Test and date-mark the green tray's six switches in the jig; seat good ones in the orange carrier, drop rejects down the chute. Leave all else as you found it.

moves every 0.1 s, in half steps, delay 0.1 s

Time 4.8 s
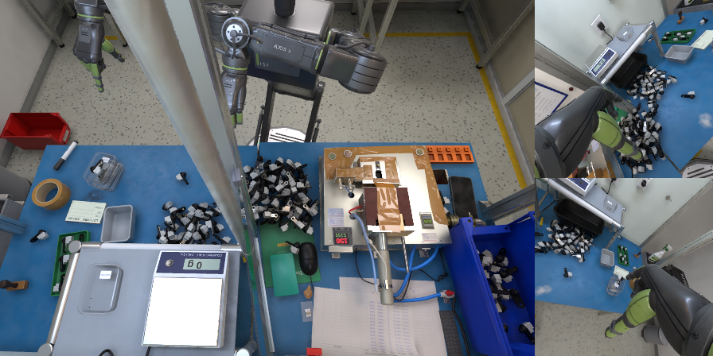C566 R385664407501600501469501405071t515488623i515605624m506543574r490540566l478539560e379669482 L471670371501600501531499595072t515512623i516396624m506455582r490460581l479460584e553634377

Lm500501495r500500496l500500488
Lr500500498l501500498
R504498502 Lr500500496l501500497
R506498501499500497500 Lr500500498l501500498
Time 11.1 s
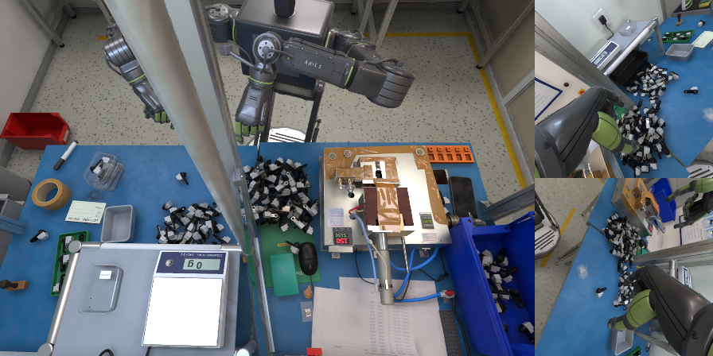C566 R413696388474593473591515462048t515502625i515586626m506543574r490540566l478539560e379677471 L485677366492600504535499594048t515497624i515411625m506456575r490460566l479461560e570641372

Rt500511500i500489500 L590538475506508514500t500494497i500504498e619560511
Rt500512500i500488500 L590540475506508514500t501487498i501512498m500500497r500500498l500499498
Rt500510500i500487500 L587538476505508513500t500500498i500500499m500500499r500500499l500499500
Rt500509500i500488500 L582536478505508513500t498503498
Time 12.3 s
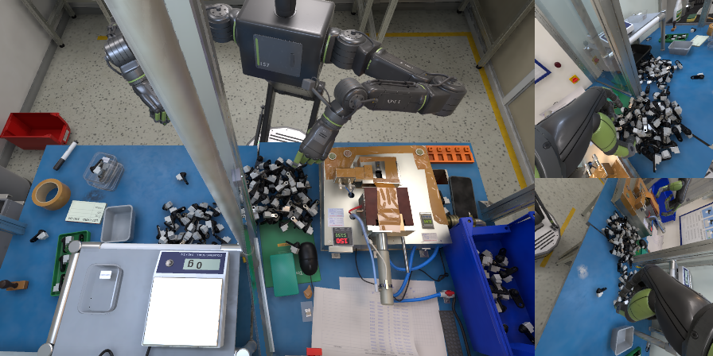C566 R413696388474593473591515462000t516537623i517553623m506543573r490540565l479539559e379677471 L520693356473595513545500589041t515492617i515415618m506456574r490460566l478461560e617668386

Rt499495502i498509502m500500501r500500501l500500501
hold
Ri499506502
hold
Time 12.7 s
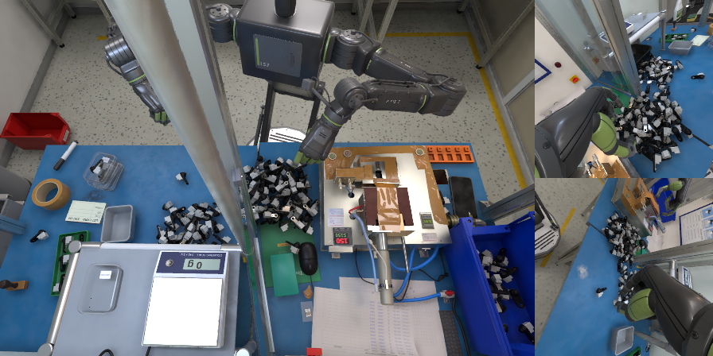C566 R413696388474593473591515462004t515532624i516561625m506544574r490540566l479539560e379677471 L520693356474596513545500589041t515492617i515415618m506456574r490460566l478461560e617668386

hold
L503498504
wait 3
B501497502
B502489508
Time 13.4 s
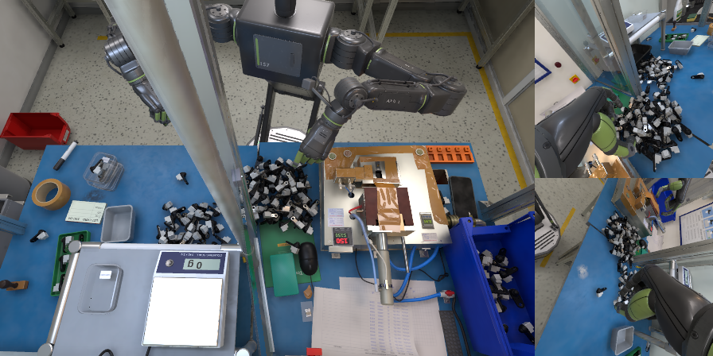C566 R413696388474593473591515462006t515532625i515562626m506544574r490540566l479539560e379677471 L520693356474596513545500589041t515492617i515415618m506456574r490460566l478461560e617668386

B505477517
L492496503 B508465526
R487502505501500498500 B510456532
B512449537
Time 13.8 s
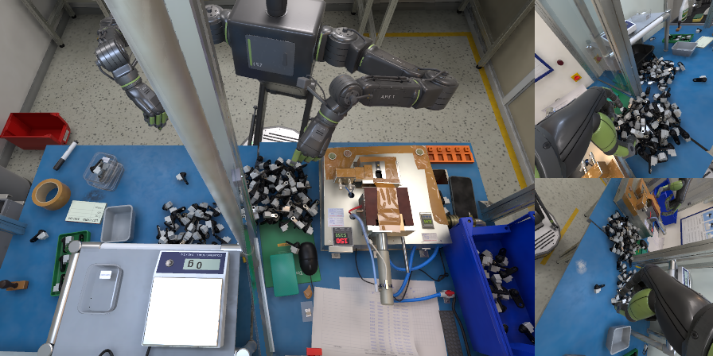C566 R407696384475593472593515468006t515532625i515562626m506544574r490540566l479539560e369677466 L516693357472595512539500592041t515492617i515415618m506456574r490460566l478461560e612668391

B513446539
B513446540
B513448539
B512452536
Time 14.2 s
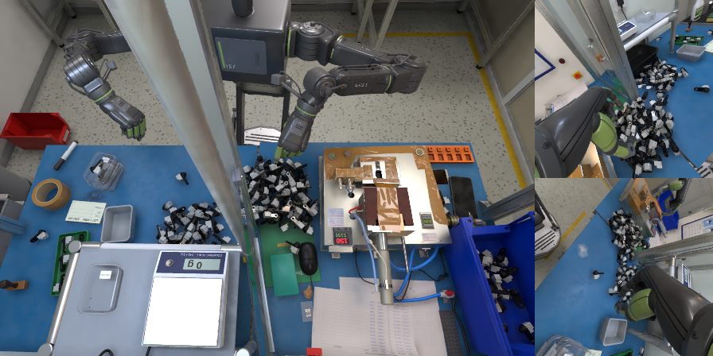C566 R392696373479593470597515479006t515532625i515562626m506544574r490540566l479539560e347677450 L504693360472596508528500596041t515492617i515415618m506456574r490460566l478461560e596668405

B510459530
B507470523
B504481515
B502491507
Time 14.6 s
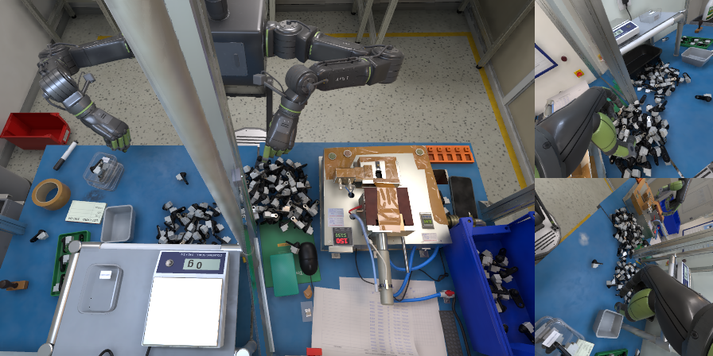C566 R383696364482593468598514488006t515532625i515562626m506544574r490540566l479539560e331677436 L496693360471596506520500598041t515492617i515415618m506456574r490460566l478461560e584668415

B503493504
B507486509
B512474518
B518462525
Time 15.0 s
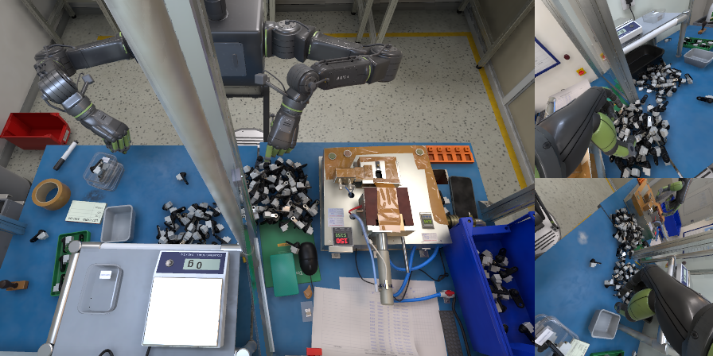C566 R384695361482593467598516490006t515532625i515562626m506544574r490540566l479539560e327677431 L497693360470595505517500598041t515492617i515415618m506456574r490460566l478461560e580668416

B522453530
B525448534
B527445536
B527445537
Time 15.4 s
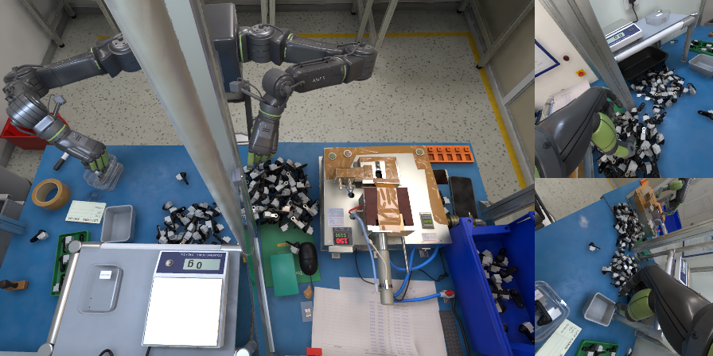C566 R370696344486593466599515499006t515532625i515562626m506544574r490540566l479539560e311677412 L483693354471596502508500600041t515492617i515415618m506456574r490460566l478461560e564668417

B526446536
B524450534
B521457529
B517465524
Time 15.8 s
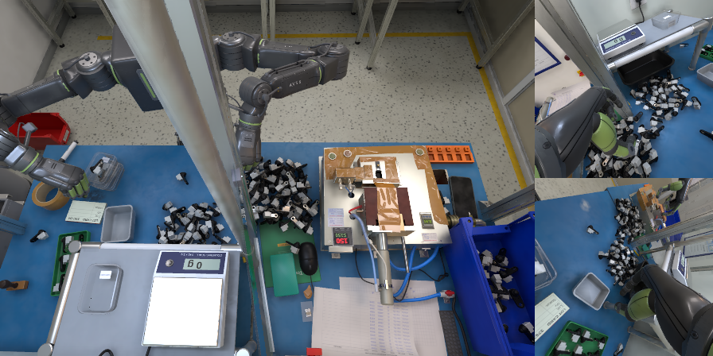C566 R360696323490593465598515511006t515532625i515562626m506544574r490540566l479539560e292677379 L470693346471596499496500600041t515492617i515415618m506456574r490460566l478461560e542668419

B512474517
B507485510
hold
hold
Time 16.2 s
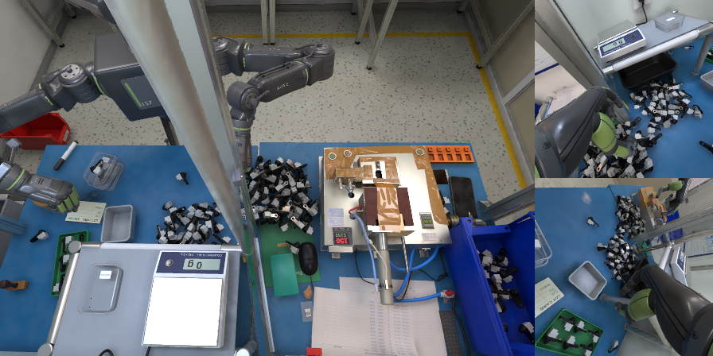C566 R358696316491593464598515514006t515532625i515562626m506544574r490540566l479539560e287677370 L467693343471596498493500600041t515492617i515415618m506456574r490460566l478461560e536668420

hold
hold
hold
hold
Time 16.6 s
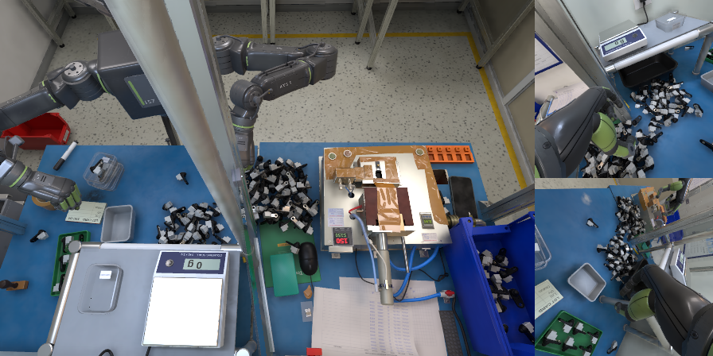C566 R359696317491593464598515514006t515532625i515562626m506544574r490540566l479539560e287677370 L469693344470595498493500600041t515492617i515415618m506456574r490460566l478461560e536668419

hold
hold
hold
hold
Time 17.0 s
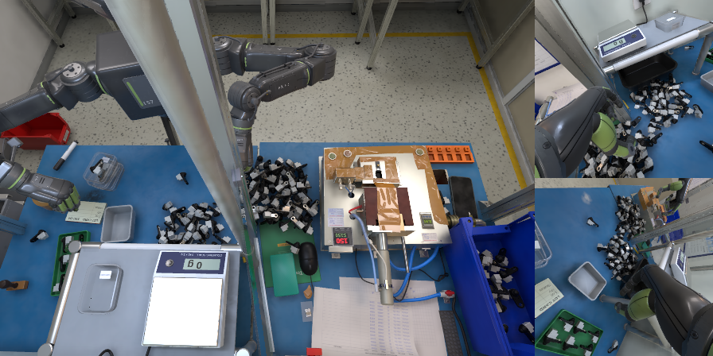C566 R359696317491593464598515514006t515532625i515562626m506544574r490540566l479539560e287677370 L468693343470596498493500600041t515492617i515415618m506456574r490460566l478461560e536668419

R486512487
R470526470
R456540454
R446548442
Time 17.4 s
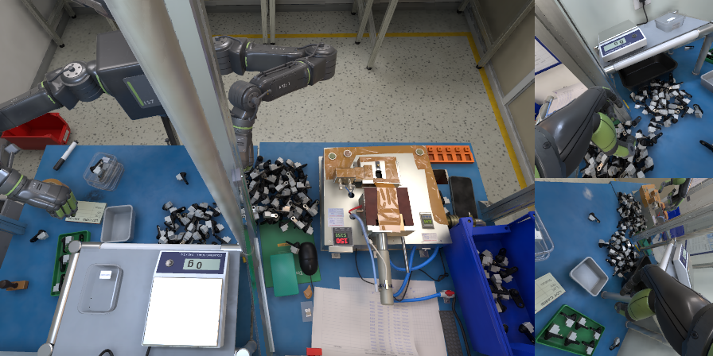C566 R353701311491593464598515514006t515532625i515562626m506544574r490540566l479539560e286679372 L468693343470596498493500600041t515492617i515415618m506456574r490460566l478461560e536668419

R440552440
R443550443
R451544450
R462536459
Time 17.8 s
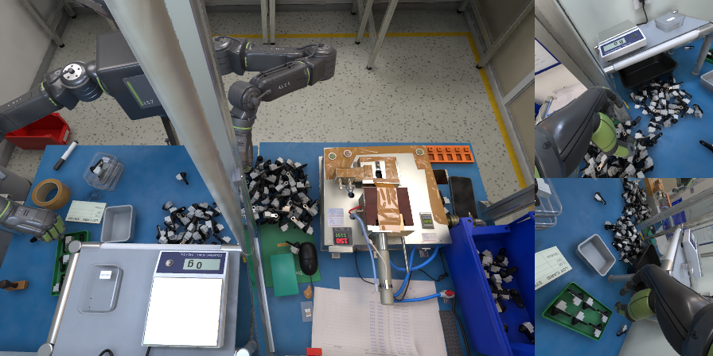C566 R342712299491593465598514514006t515532625i515562626m506544574r490540566l479539560e286681372 L468693343470596498493500600041t515492617i515415618m506456574r490460566l478461560e536668419

R474524472
R482514482
R490506493
hold
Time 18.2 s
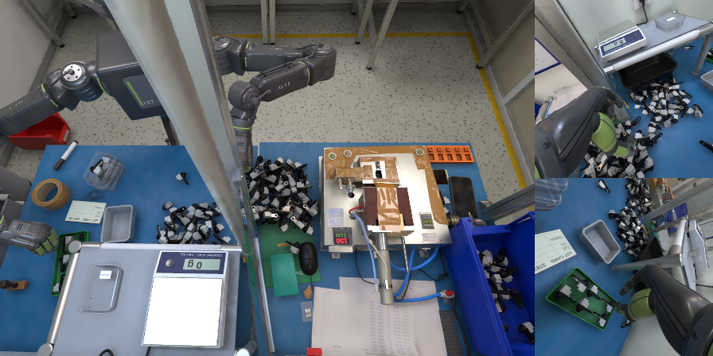C566 R336717293491593464598515514006t515532625i515562626m506544574r490540566l479539560e287683370 L468693343470596498493500600041t515492617i515415618m506456574r490460566l478461560e536668419

hold
hold
hold
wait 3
R495512491504500502500
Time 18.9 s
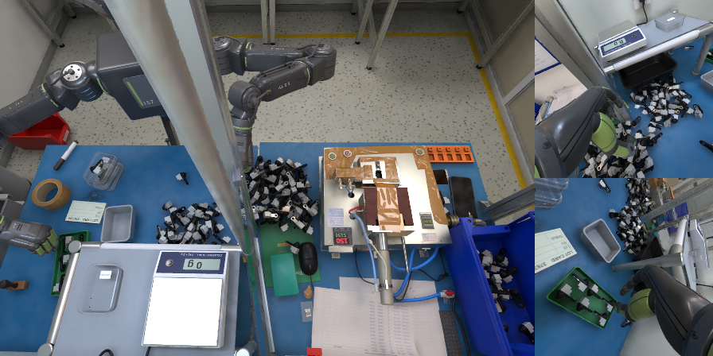C566 R336717293491593464598515514006t515532625i515562626m506544574r490540566l479539560e287683370 L468693343470596498493500600041t515492617i515415618m506456574r490460566l478461560e536668419

R490528480510502503500
R487540472516502503500
R485544466517502502500
R485542471516502503500e535508464
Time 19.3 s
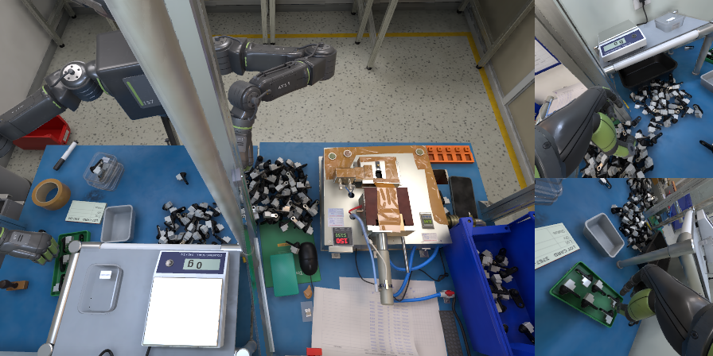C566 R333724288489596472598515515006t515532625i515562626m506544574r490540566l479539560e291685365 L468693343471596498493500600041t515492617i515415618m506456574r490460566l478461560e536668419

R489536477513502504500e533504469
R493524483508502502500e526502475
R494516490506502501500
R497506496
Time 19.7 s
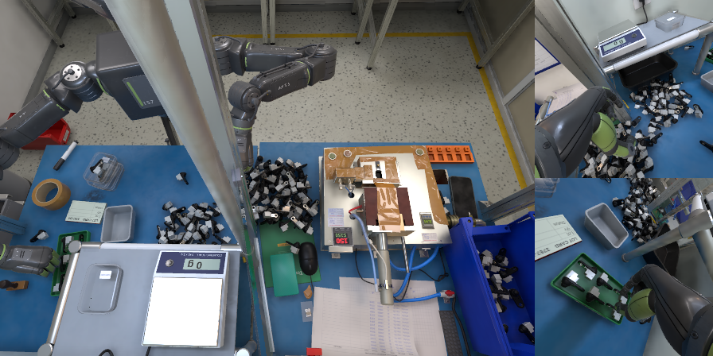C566 R330732283488598482598515514006t515532625i515562626m506544574r490540566l479539560e299686357 L468693343470596498493500600041t515492617i515415618m506456574r490460566l478461560e536668419

hold
hold
R499496502
hold
hold
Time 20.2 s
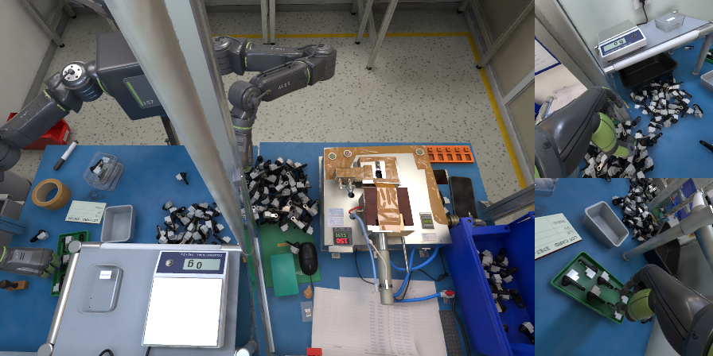C566 R330732283487598482598515514006t515532625i515562626m506544574r490540566l479539560e299686357 L468693343470596498493500600041t515492617i515415618m506456574r490460566l478461560e536668419

hold
hold
hold
R499496502
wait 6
R496516509500500504500
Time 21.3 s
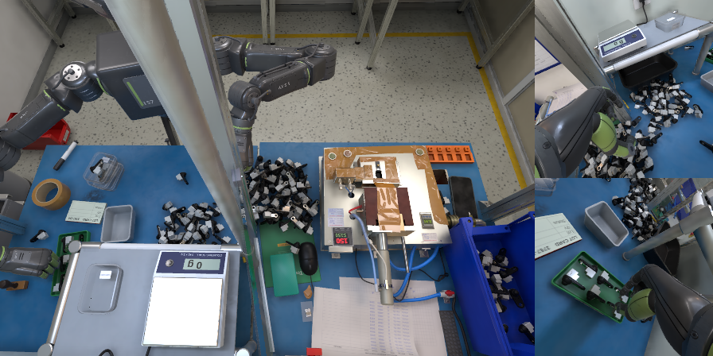C566 R330732283487598482598515514006t515532625i515562626m506544574r490540566l479539560e299686357 L468693343470596498493500600041t515492617i515415618m506456574r490460566l478461560e536668419

R490534515498500508500
R488548516497500510500
R489552514497500510500
R493546510499500506500
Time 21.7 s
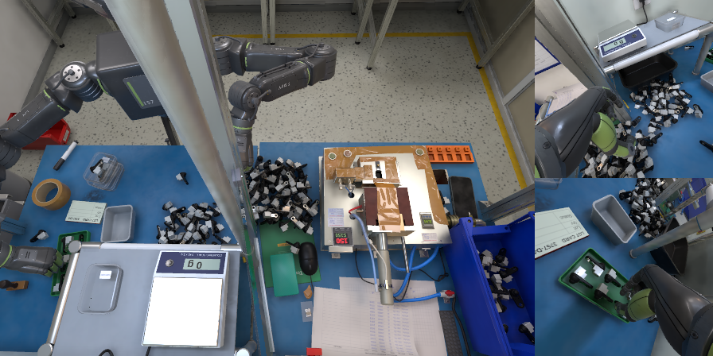C566 R328739285483597481597520514006t515532625i515562626m506544574r490540566l479539560e297688359 L468693343470596498493500600041t515492617i515415618m506456574r490460566l478461560e536668419

R500536504
R503528504
R503520504
R501508503
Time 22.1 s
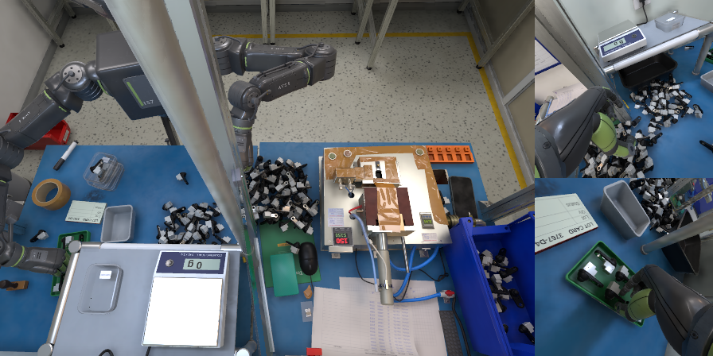C566 R327748286480596481596523514005t515532625i515562626m506544574r490540566l479539560e297691360 L468693343470596498493500600041t515492617i515415618m506456574r490460566l478461560e536668419

hold
hold
hold
Rt500506500i500494500
hold
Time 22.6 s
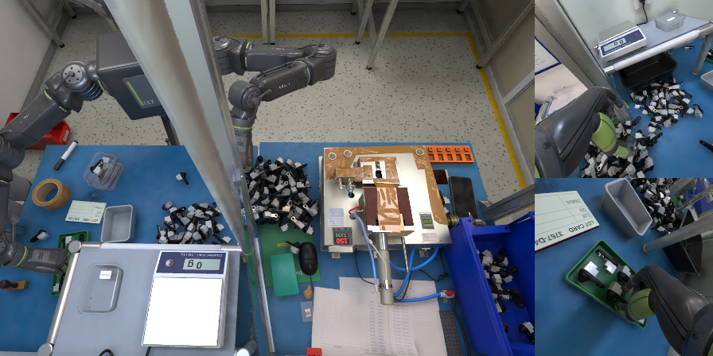C566 R328749286480596481596523514005t515532624i515561626m506544574r490540566l479539560e297692360 L468693344470596498493500600041t515492617i515415618m506456574r490460566l478461560e536668419

Rt500506500i501494500
Rt500505500i501493500
Rt501504499i501495499
Rt501508497i501492497m500500497r500500497l500500498
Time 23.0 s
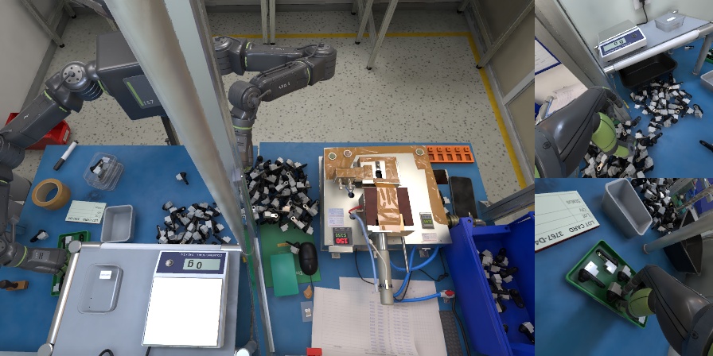C566 R327749286480596481596523514000t515536625i516555626m506544574r490540566l479539560e297692360 L468693343470596498493500600041t515492617i515415618m506456574r490460566l478461560e536668419

Rl501500497
Rt501510497i501490497m500500497r500500497
R499492502t501508498i501491498m500500497r500500497l501501497
R499480502t501506499i501493498m500500497r500500497
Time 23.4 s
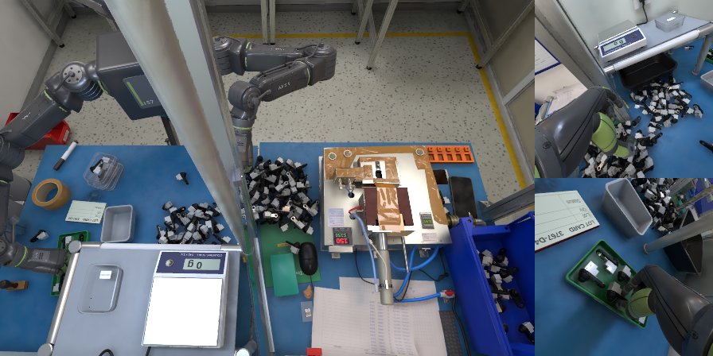C566 R327749286480596481596523514000t515538624i516555626m506544571r490540563l479539557e297692360 L468693343470596498493500600041t515492617i515415618m506456574r490460566l478461560e536668419

R499468502m500500497r500501498
R500458504l500500499
R499452506
R499452506
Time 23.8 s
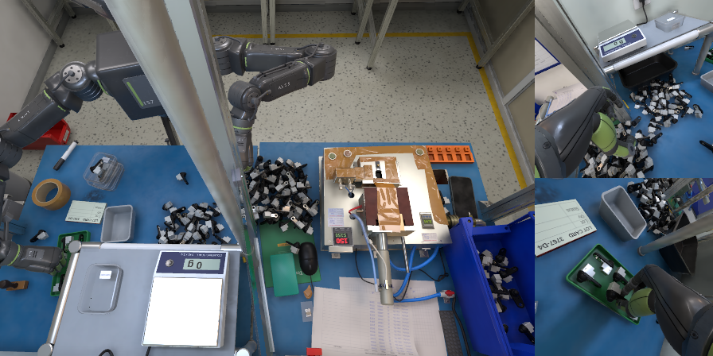C566 R327743286480596481596523514000t515538625i516555626m506544568r490541560l479540555e296690361 L468693343470596498493500600041t515492617i515415618m506456574r490460566l478461560e536668419

R499460506
R497470505
R498480504e498484499
Re500492500
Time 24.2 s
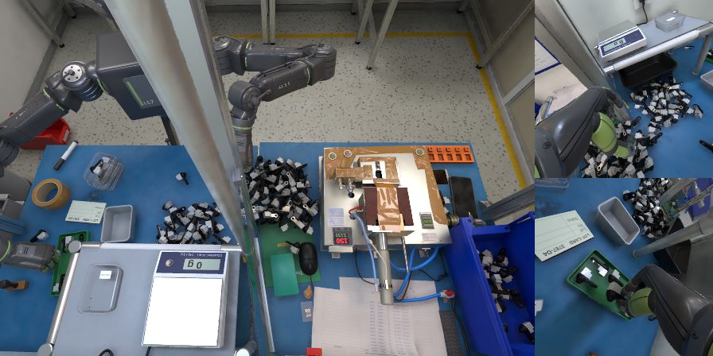C566 R327735287480596481596523514000t515538625i516555626m506544568r490541560l479540555e295687361 L468693343470596498493500600041t515492617i515415618m506456574r490460566l478461560e536668419

hold
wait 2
R501496503
hold
hold
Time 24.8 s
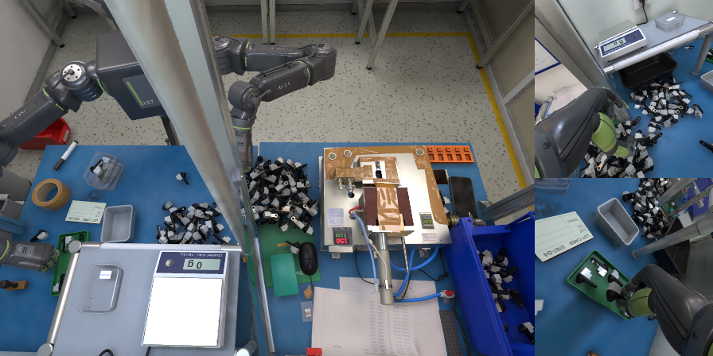C566 R327735287480596481596523514000t515538625i516555626m506544568r490541560l479540555e295686361 L468693343470596498493500600041t515492617i515415618m506456574r490460566l478461560e536668419

hold
R503478512501506498500
R506456525502512496500
R512440535503520495500
R521434539506528492500
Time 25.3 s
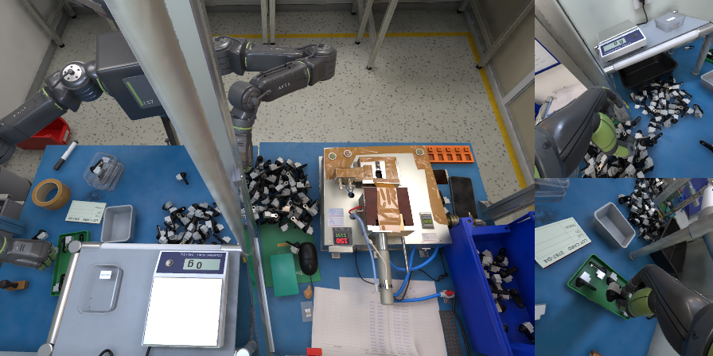C566 R327729290481597483597521508000t515538625i516555626m506544568r490541560l479540555e292684365 L468693343470596498493500600041t515492617i515415618m506456574r490460566l478461560e536668419

R532440535507532490500
R540448528505532489500
R544458524506532487500
R546460525506532487500
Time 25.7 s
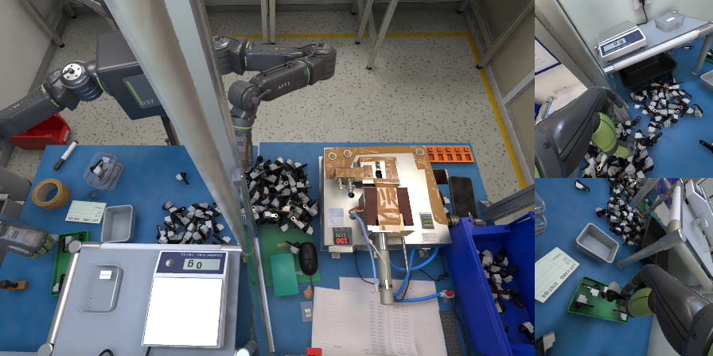C566 R333718297484598491598515488000t515538625i516555626m506544568r490541560l479540555e289682368 L468693344470596498493500600041t515492617i515415618m506456574r490460566l478461560e536668419

R544460524505532489500
R544462524505534489500
R546466525508534488500e495488506
R546468525506532487500
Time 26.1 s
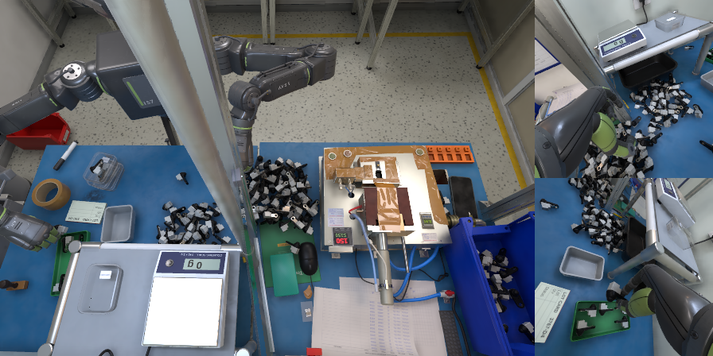C566 R344710301491600498593508465000t515538625i516555626m506544568r490541560l479540555e287681370 L468693343470596498493500600041t515492617i515415618m506456574r490460566l478461560e536668419

R546470525505532489500
R545474526507534490500
R546476525506534487500
R546478525506532487500
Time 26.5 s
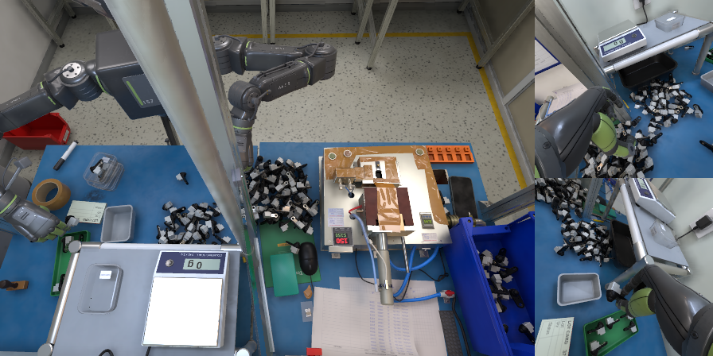C566 R354704307499600504582503443000t515538625i516555626m506544568r490541560l479540555e287679371 L468693343470596498493500600041t515492617i515415618m506456574r490460566l478461560e536668419

R547480527506532487500
R547482527506532487500
R546484525505532489500
R548484525505534489500
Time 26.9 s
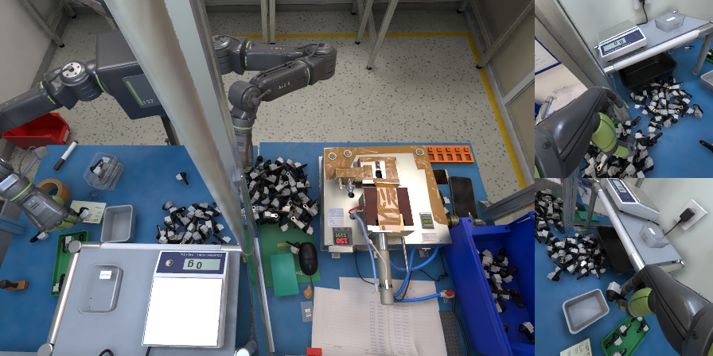C566 R364700312510599507566499425000t515538625i516555626m506544568r490541560l479540555e287678370 L468693344470596498493500600041t515492617i515415618m506456574r490460566l478461560e536668419

R547486527506534487500e511488486 Le500502500
R547490527508532488500
R543490525507532490500
R541492525505530489500
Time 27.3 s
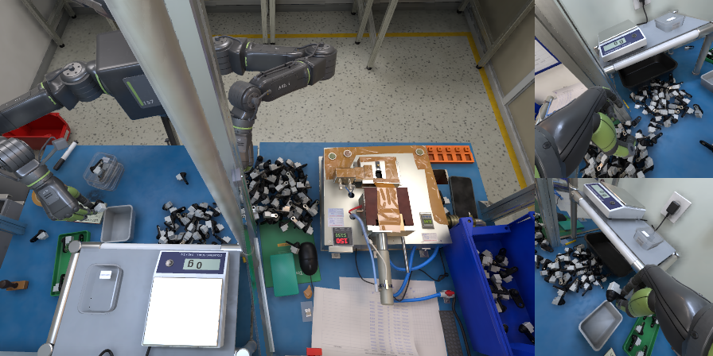C566 R376697318520598508542499409000t515538625i516555626m506544568r490541560l479540555e290676366 L468693344470596498493500600041t515492617i515415618m506456574r490460566l478461560e536668419

R537494520504526491500
R530494517505520494500
R520494514503514495500
R514496511502510496500
